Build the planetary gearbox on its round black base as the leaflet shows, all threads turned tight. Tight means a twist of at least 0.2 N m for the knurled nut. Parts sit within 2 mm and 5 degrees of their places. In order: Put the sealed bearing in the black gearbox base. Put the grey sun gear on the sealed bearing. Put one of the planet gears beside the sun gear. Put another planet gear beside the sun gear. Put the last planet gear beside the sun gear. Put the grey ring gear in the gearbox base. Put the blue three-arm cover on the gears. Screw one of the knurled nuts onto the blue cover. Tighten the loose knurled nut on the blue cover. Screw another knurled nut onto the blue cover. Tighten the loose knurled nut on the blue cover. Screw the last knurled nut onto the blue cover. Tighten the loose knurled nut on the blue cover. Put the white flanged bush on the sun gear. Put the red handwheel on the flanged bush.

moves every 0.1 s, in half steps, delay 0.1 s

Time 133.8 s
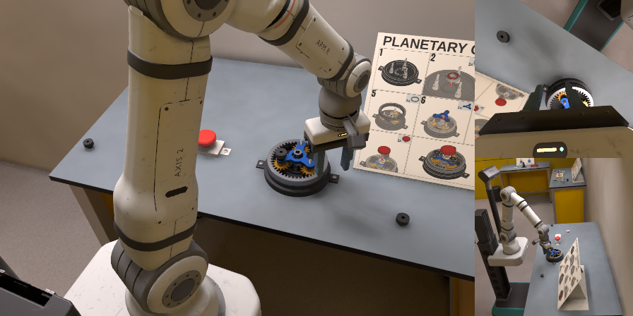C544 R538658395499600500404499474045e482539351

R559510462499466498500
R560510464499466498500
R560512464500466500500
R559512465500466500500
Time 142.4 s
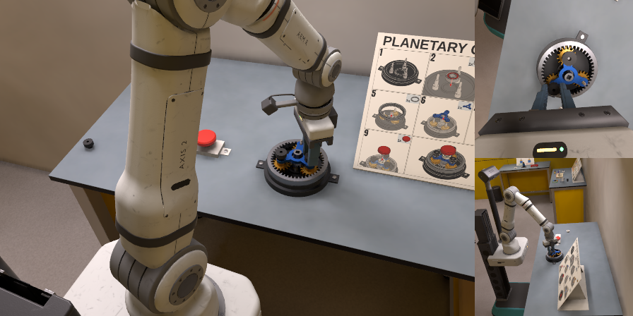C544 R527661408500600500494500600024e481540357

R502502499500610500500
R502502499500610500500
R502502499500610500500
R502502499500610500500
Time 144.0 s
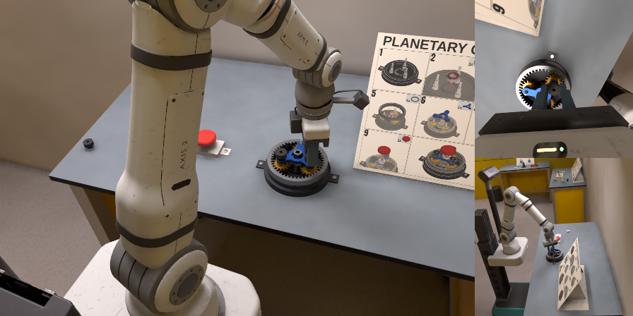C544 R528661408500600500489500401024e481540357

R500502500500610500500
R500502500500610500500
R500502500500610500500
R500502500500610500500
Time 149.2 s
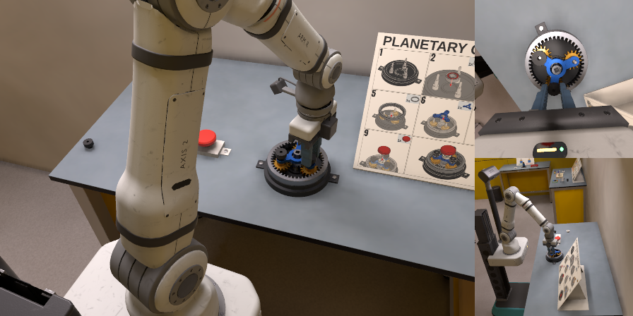C544 R527662409500600500569500572024e481540358

R502498499500610500500
R502498499500608500500
R501498497500608500500
R501498497500608500500
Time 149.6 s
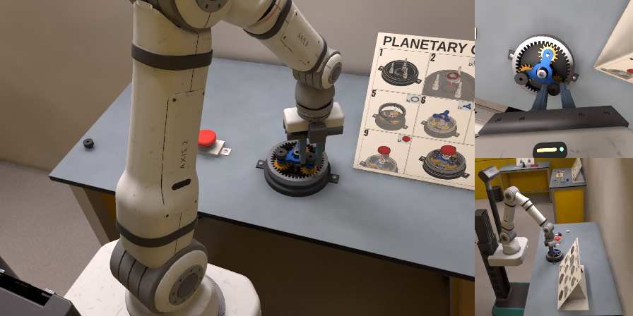C544 R527662409500600500600500499024e481540358

R501498497500608500500
R501498497500608500500
R501498497500608500500
R501498497500608500500
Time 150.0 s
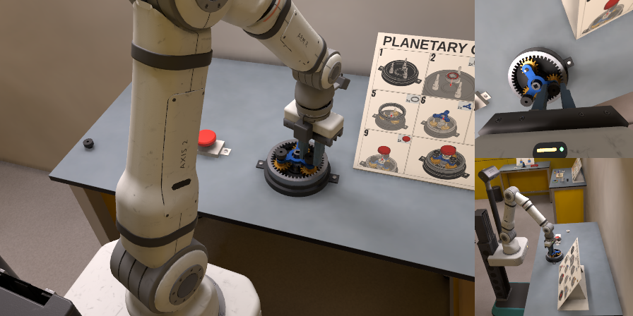C544 R528662408500600500567500426024e481540358

R501498497500610500500
R499498498501610502500
R500498500501608502500
R500498500500608500500
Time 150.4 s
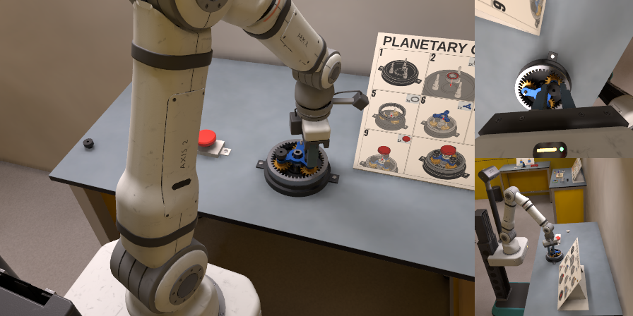C544 R528662408500600500491500400024e481540358

R500498500500608500500
R500498500500608500500
R500498500500608500500
R500498500500608500500
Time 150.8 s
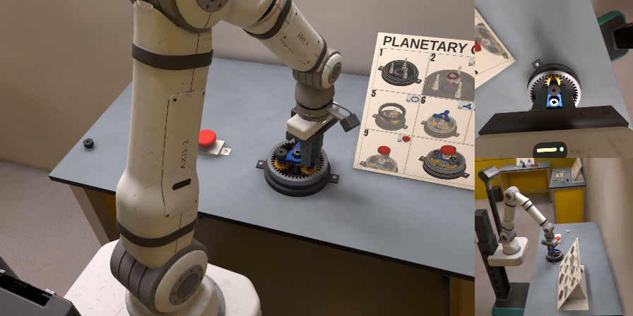C544 R528662408500600500421500439024e481540358

R500498500500608500500
R500498500500608500500
R500498500500602500510
R502498499500568500507
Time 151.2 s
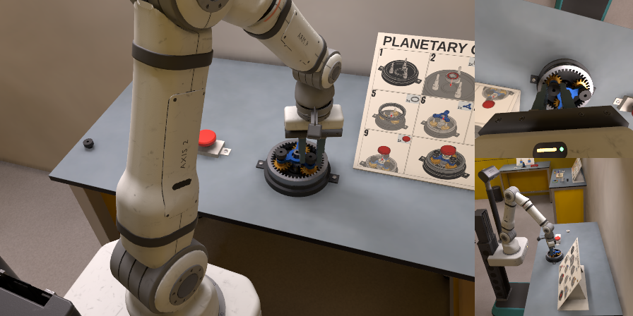C544 R527662408500600499401500516024e481540358

R502498499500532500500
hold
hold
hold
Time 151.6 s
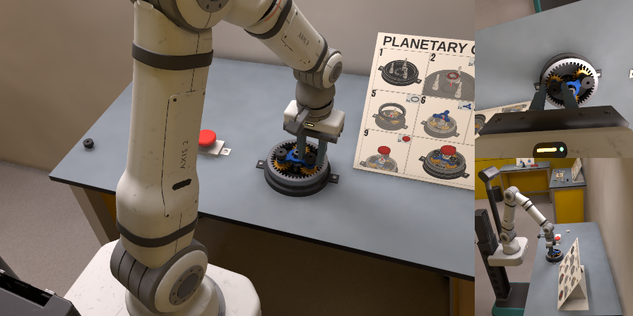C544 R528662408500600500412500547031e481540358

hold
hold
R500500500500456500500
R500500500500410500500
R500498500500392500500
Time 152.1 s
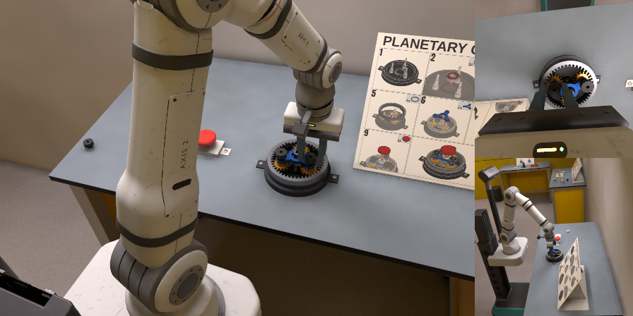C544 R528662408500600500403500525031e481540358

R500498500500392500500
R500500500500392500500
R500500500500392500500
R499500498500392500500
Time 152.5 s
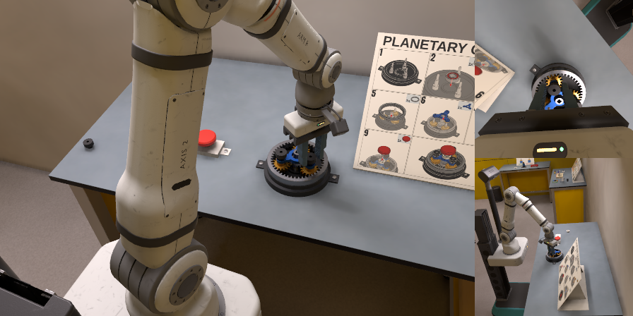C544 R528662408500600500416500446031e481540358

R499500498500392500500
R500500500500392500500
R500500500500392500500
R500500500500392500500
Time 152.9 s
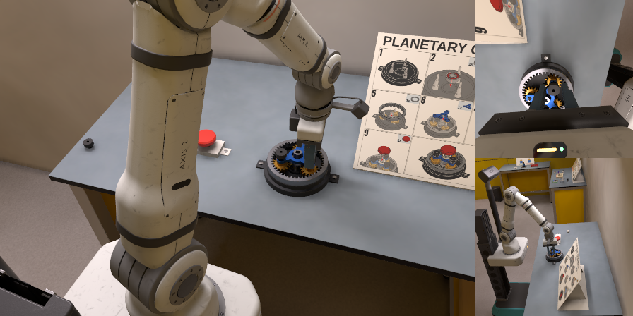C544 R528662408500600500482500402031e481540357

R500498500500392500500
R500498500500392500500
R500500500500392500500
R500500500500392500500
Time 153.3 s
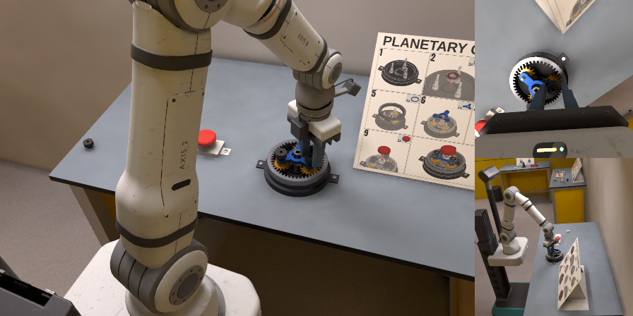C544 R528662408500600501560500420031e481540357

R500500500499392498500
R500500500499392498500
R500500500500392500500
R500500500500392500500
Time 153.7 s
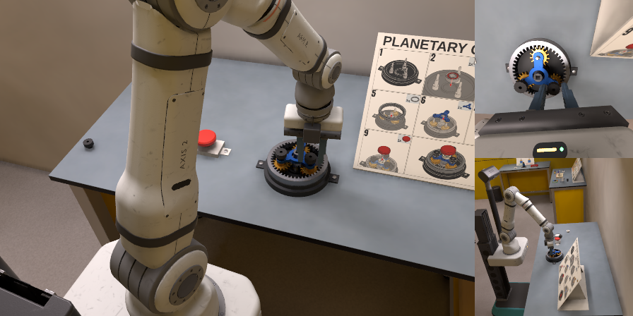C544 R528662408500600500599500489031e481540358

R500500500500392500500
R500498500500392500500
R500500500499392498500
R500500500499392498500
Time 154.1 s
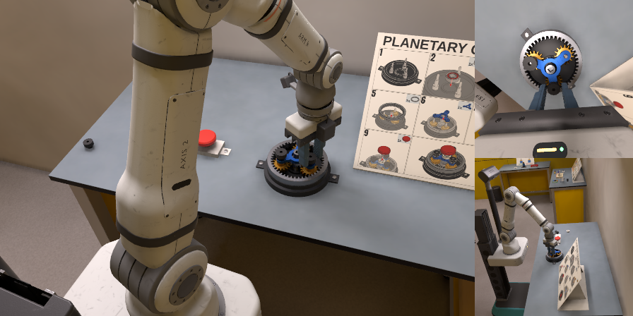C544 R528662408500600500576500565031e481540358

R500500500500392500500
R500500500500394500500
R500500500500394500500
R500498500500392500500
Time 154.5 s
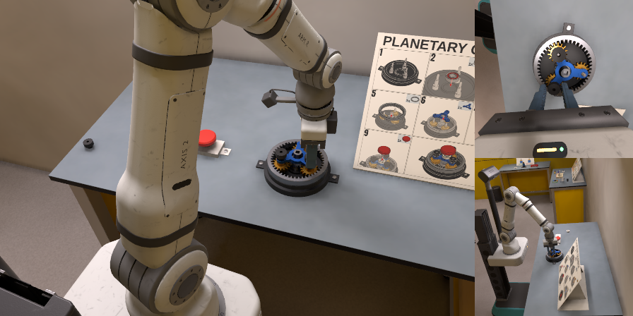C544 R528662408500600500504500600031e481540358

R500498500500398500482
R499500498500432500500
hold
R500500500500536500500
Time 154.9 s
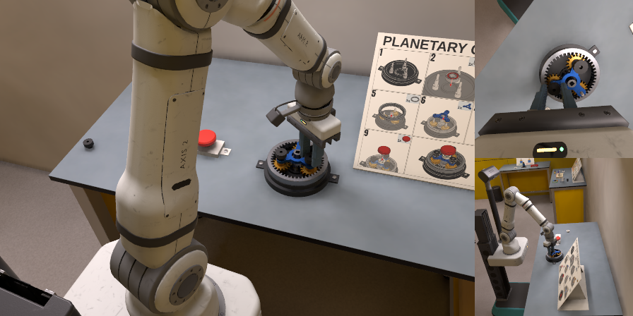C544 R527662408500600500446500584025e481540358

R502500499500584500500
R502500499500606500500
R502500499500610500500
R502500499500610500500
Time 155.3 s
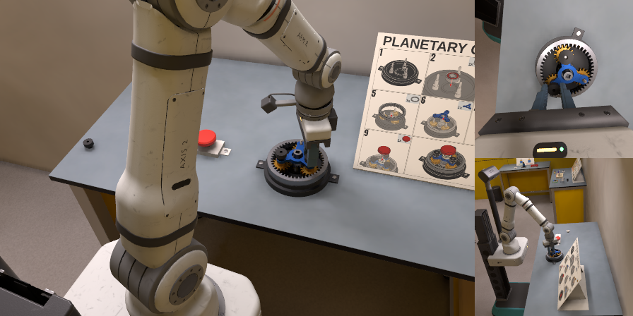C544 R527662408500600500505500600024e481540358

R502500499500608500500
R502500499500608500500
R502500499502610499500
R502498499502610499500
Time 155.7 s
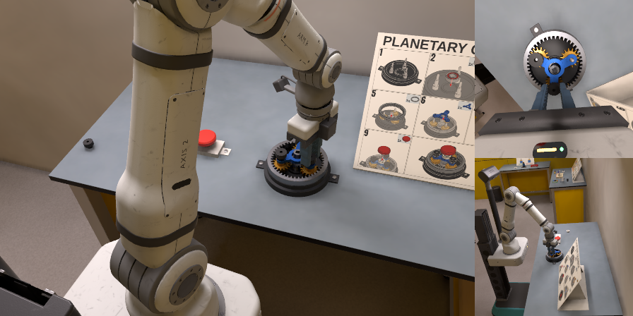C544 R527662409500600500576501565024e481540358

R502498499500610500500
R501498497500610500500
R501498497500608500500
R501498497500608500500
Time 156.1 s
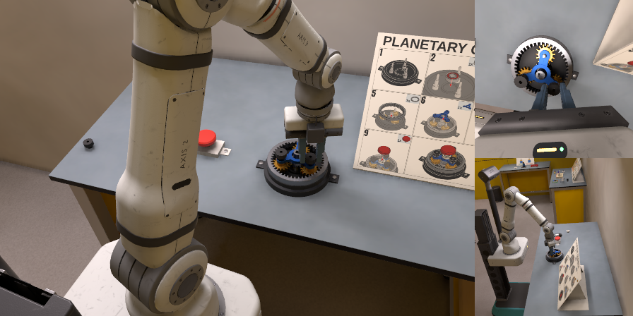C544 R527662409500600500599500488024e481540358

R501498497500610500500
R501498497500610500500
R501498497500610500500
R501498497500610500500
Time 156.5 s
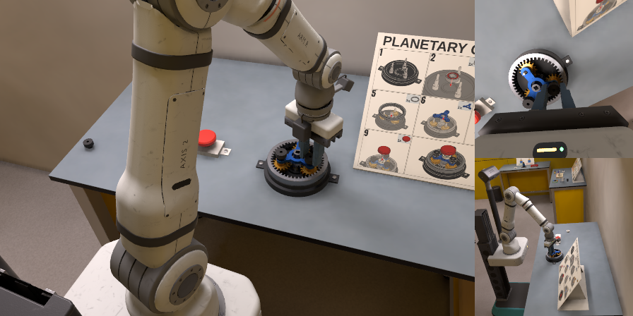C544 R528662409500600500559500419024e481540358

R499498498500608500500
R499498498500608500500
R499498498500610500500
R499498498500608500500
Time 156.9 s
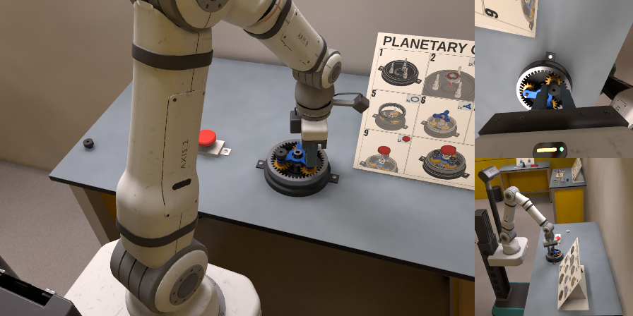C544 R528662408500600500481500402024e481540358

R500498500500608500500
R500498500500608500500
R500498500500608500500
R500498500500608500500
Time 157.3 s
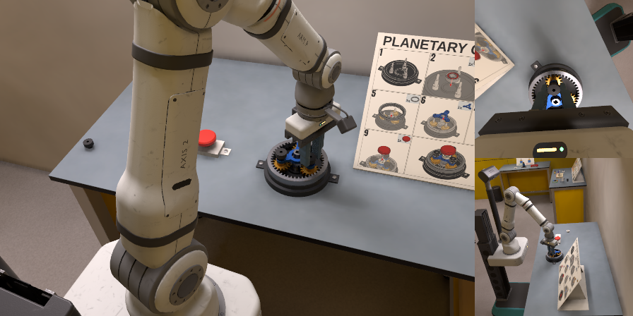C544 R528662408500600500415500447024e481540358

R500498500500608500500
R500498500500608500500
R500498500500602500510
R500498500500568500507
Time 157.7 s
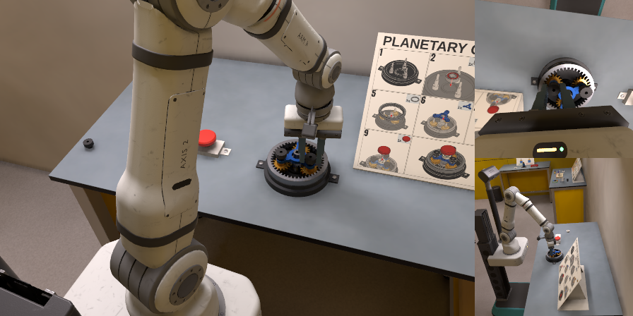C544 R527662408500600499403500525024e481540358

R500498500500532500500
hold
R500500500500502500500
hold
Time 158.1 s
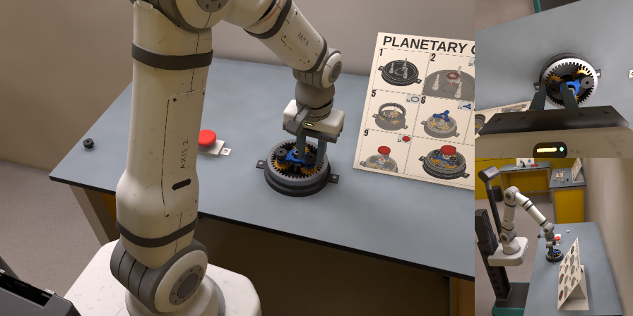C544 R528662408500600500412500547031e481540358

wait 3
R500500500500454500500
R500500500500408500500
R500500500500394500500
R499500498500392500500
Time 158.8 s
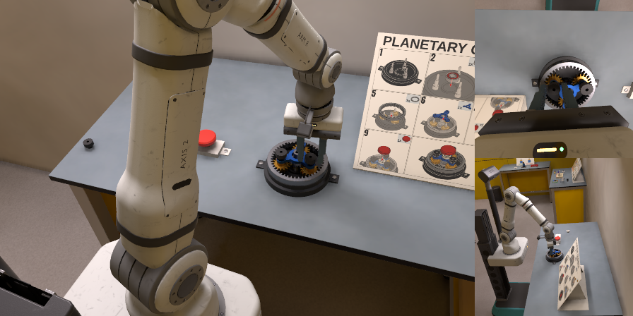C544 R528662408500600500401500515031e481540358

R499498498500392500500
R500498500500392500500
R500500500500392500500
R500500500500392500500
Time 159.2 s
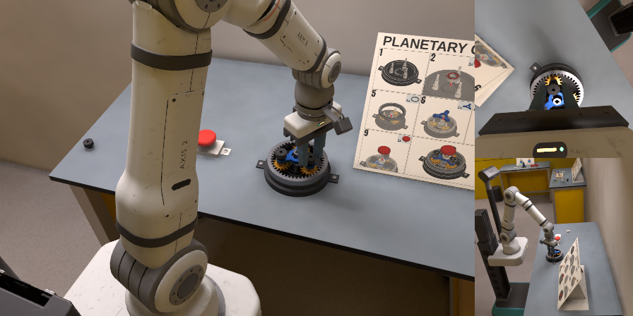C544 R527662408500600500421500438031e481540358

R502500499500392500500
R502500499500392500500
R500500500500392500500
R498500501500392500500
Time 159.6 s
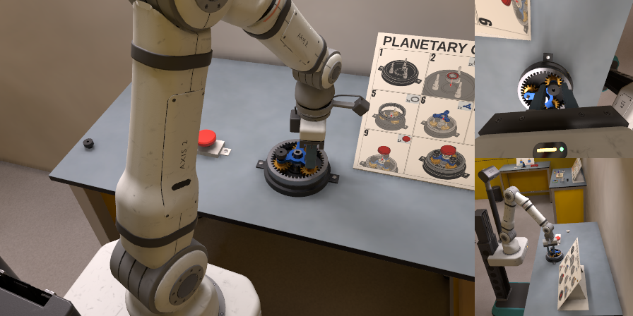C544 R528662408500600500492500400031e481540358

R500500500500392500500
R500500500500392500500
R500498500500392500500
R500498500499392498500
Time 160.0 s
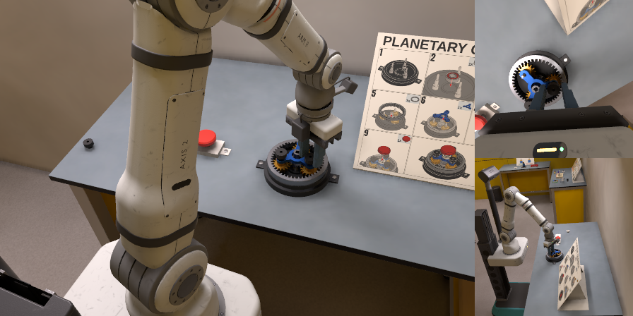C544 R528662408500600500567500426031e481540357

R500500500499392498500
R500500500500392500500
R500500500500392500500
R500500500500392500500
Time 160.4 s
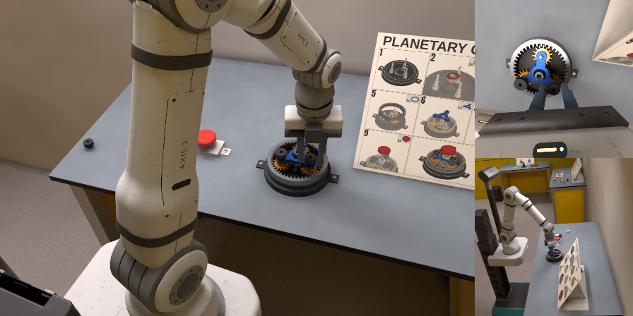C544 R528662408500600500600500499031e481540358

R499500498500392500500
R500500500500392500500
R500500500499392498500
R500500500499392498500
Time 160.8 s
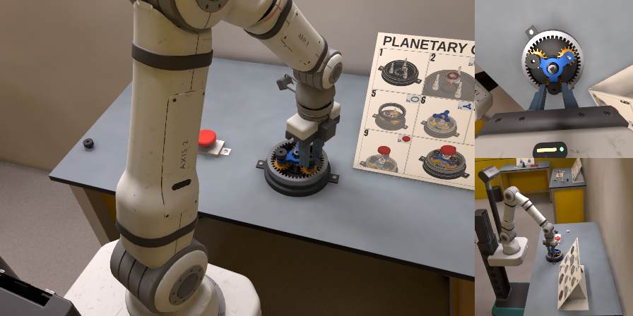C544 R528662408499600500569500573031e481540358

R500498500500392500500
R500498500500392500500
R500500500500392500500
R500500500500398500482
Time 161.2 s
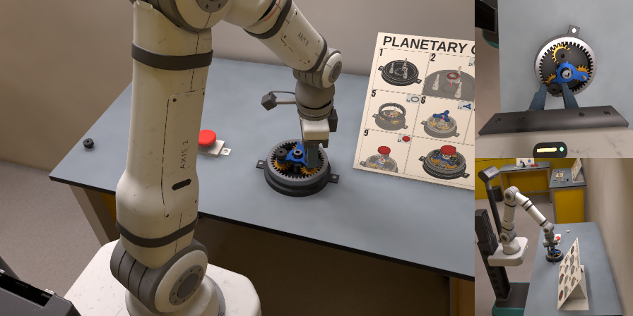C544 R528662408500600500494500600031e481540358

R502500499500432500500
R500500500500476500500
R500500500500536500500
R499500498501584502500
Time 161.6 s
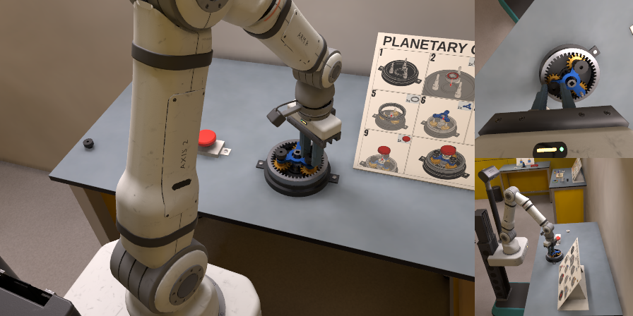C544 R528662409500600500446500584024e481540358

R499500498500606500500
R499500498500610500500
R499500498500608500500
R499500498500608500500
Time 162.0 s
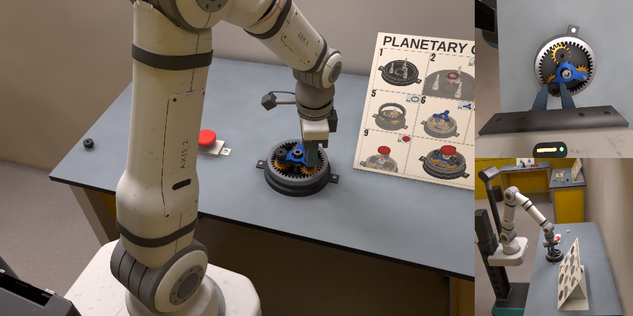C544 R528662408500600500515500599023e481540358

R500500500500608500500
R500500500500608500500
R500500500500608500500
R500500500500608500500
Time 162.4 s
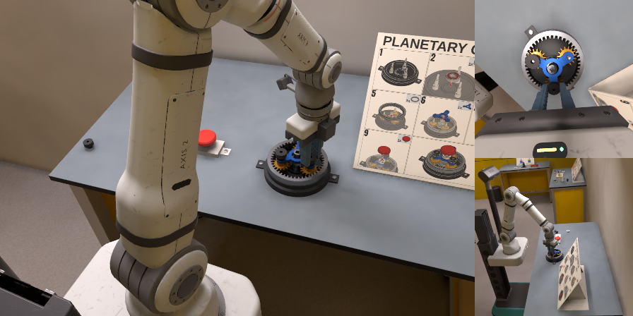C544 R528662408500600500583500556023e481540358

R500500500500608500500
R500500500500608500500
R500500500500608500500
R500498500500608500500
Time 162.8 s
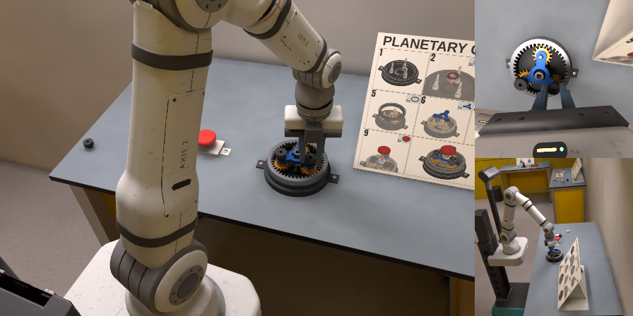C544 R527662408500600500598500478023e481540358

R502498499500608500500
R502498499500608500500
R502498499500608500500
R502498499500608500500
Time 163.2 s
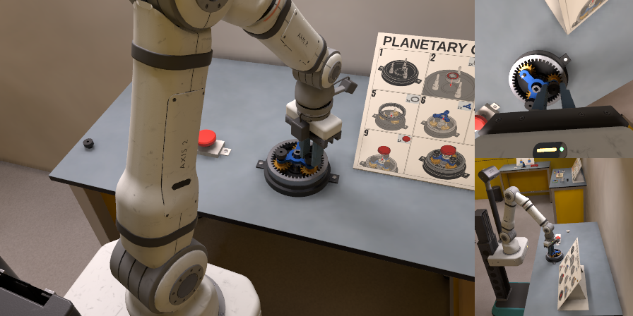C544 R527662408500600500551500414023e481540358

R502498499500608500500
R502498499502608499500
R502498499502608499500
R502498499500608500500
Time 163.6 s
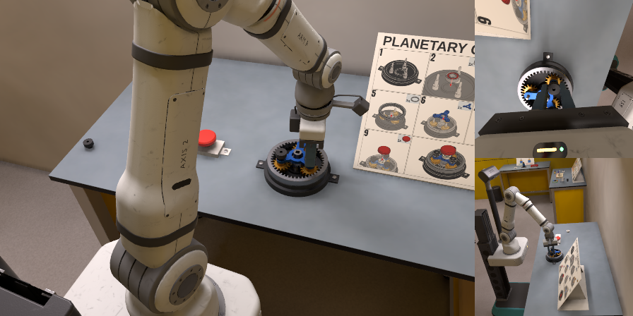C544 R527662408500600500471500404023e481540358

R502498499500608500500
R502498499500608500500
R502498499500610500500
R501498497500610500500
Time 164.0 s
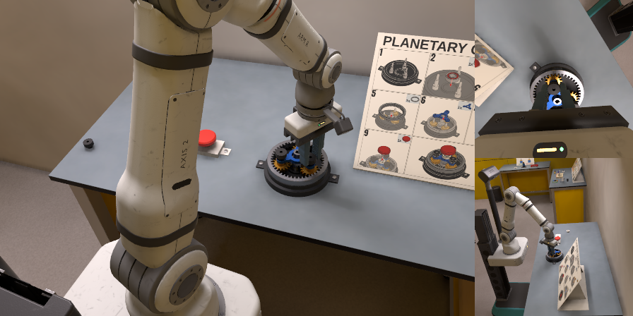C544 R527662409500600500410500455023e481540358

R501498497500608500500
R501498497500600500510
R501498497500568500508
R501498497500532500500
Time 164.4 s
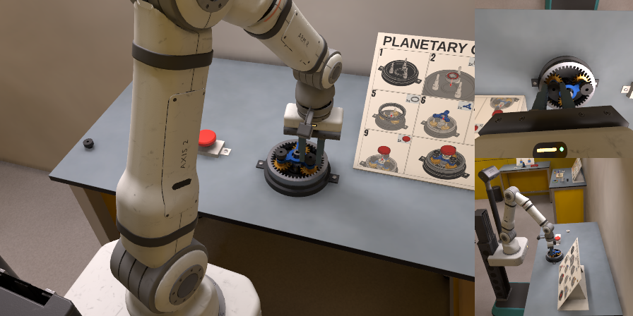C544 R527662409500600500406500534024e481540358

hold
R500500500500502500500
hold
hold
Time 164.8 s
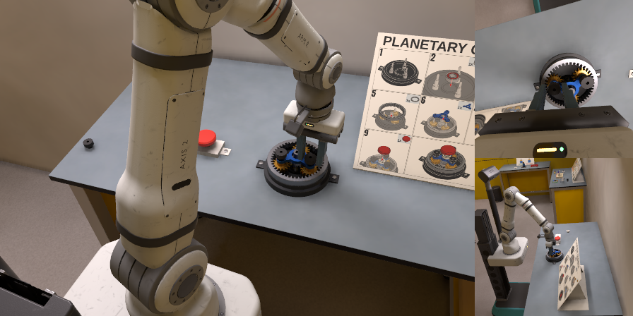C544 R528662408500600500412500547031e481540357

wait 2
R500500500500454500500
R500500500500408500500
R500500500500392500500
R500500500500390500500
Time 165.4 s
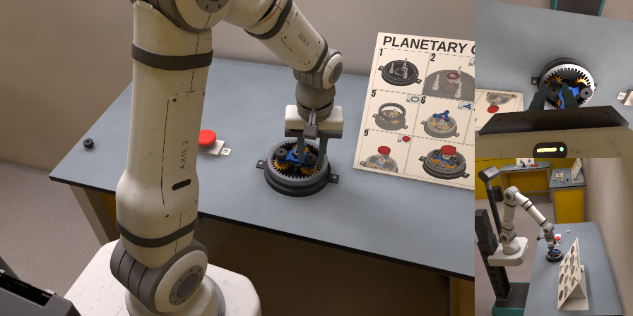C544 R528662408500600500400500505031e481540358

R500498500500390500500
R500498500500392500500
R500500500500392500500
R500500500500390500500
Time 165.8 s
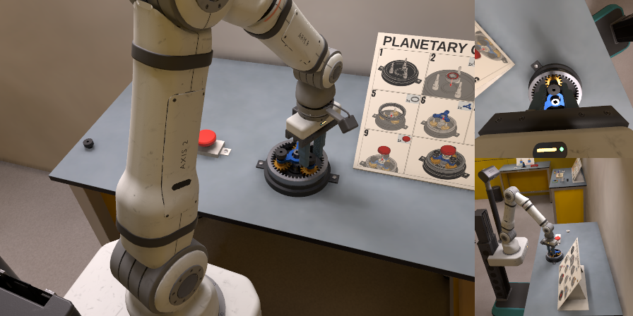C544 R528662408500600500429500430031e481540358

R500500500500390500500
R500500500502392499500
R500500500500392500500
R500500500500390500500
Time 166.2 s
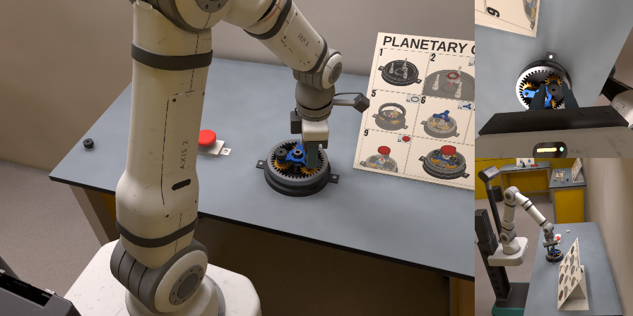C544 R528662408500600500504500400031e481540358

R500500500500390500500
R500500500500392500500
R500498500500392500500
R500500500500390500500
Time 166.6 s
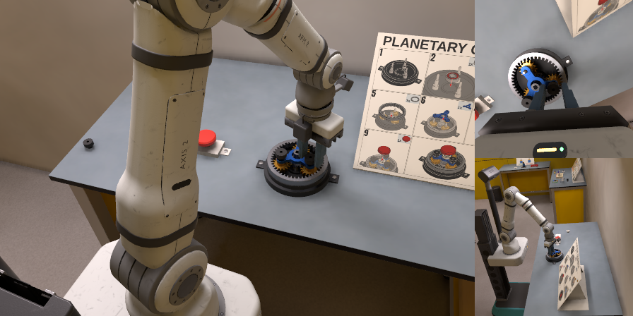C544 R528662408500600500576500436031e481540358

R500500500500390500500
R500500500499392498500
R500500500499392498500
R499498498500390500500
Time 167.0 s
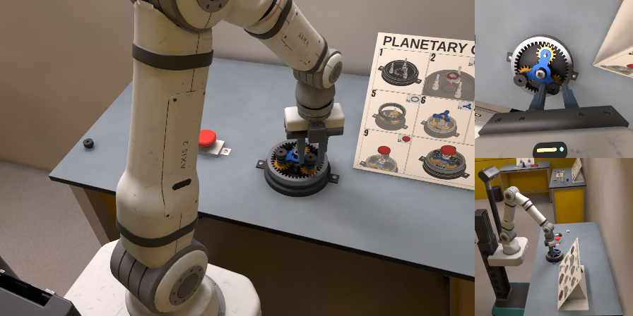C544 R528662408500600500599500513031e481540358

R500498500500390500500
R500500500500398500481
R500500500500432500500
R500500500
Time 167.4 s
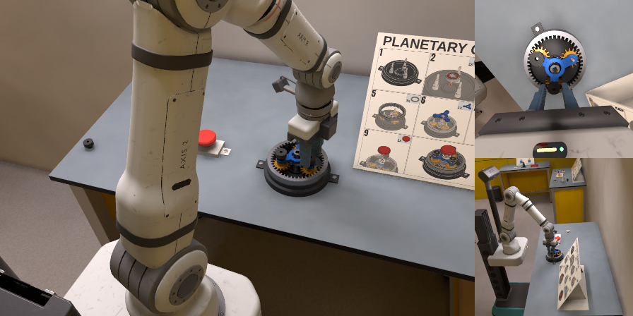C544 R528662408500600500562500578031e481540358

R500500500500534500500
R500500500500582500500
R500500500500600500500
R500500500500604500500
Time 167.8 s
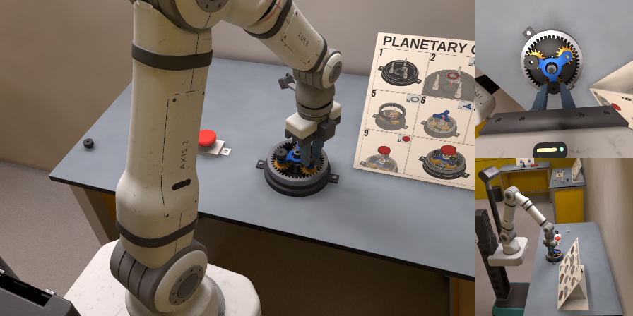C544 R528662408500600500585500553024e481540358

R500500500500604500500
R500500500500604500500
R500500500500604500500
R500500500500604500500
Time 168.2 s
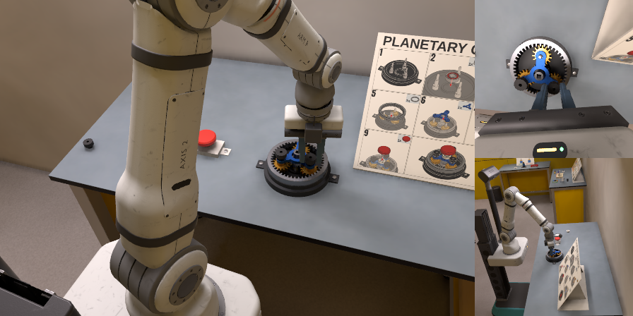C544 R527662408500600500597500477024e481540358

R501500502500604500500
R503500501500604500500
R503500501500604500500
R503500501500604500500
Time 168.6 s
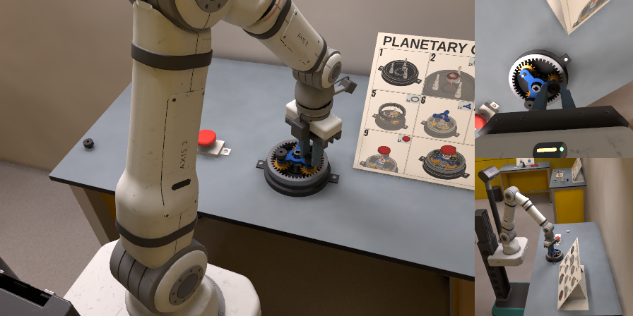C544 R527662408500600500552500415024e481540358

R502500499500604500500
R502500499500604500500
R502500499500606500500
R502500499500606500500
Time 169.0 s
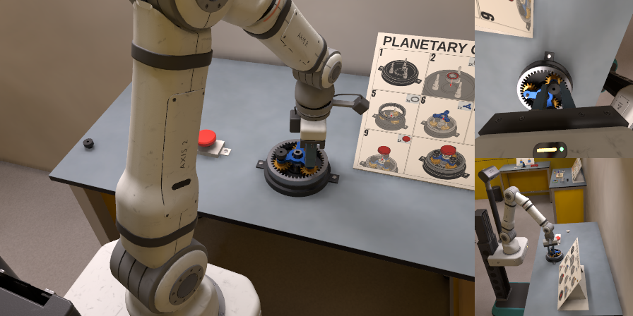C544 R527662409499600500477500403024e481540358

R502500499500606500500
R500500500500606500500
R500500500500606500500
R500500500500606500500
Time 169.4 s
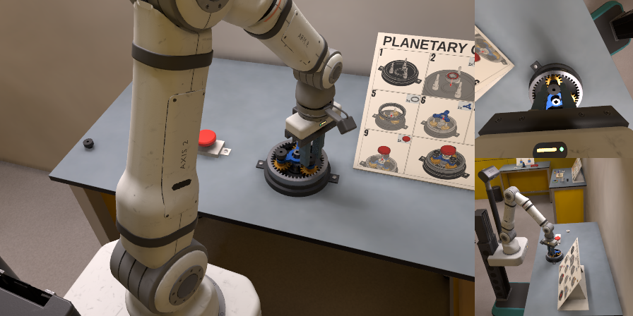C544 R528662408500600500414500448025e481540358

R500500500500606500500
R500500500500600500500
R500498500500568500500
R500498500500532500500
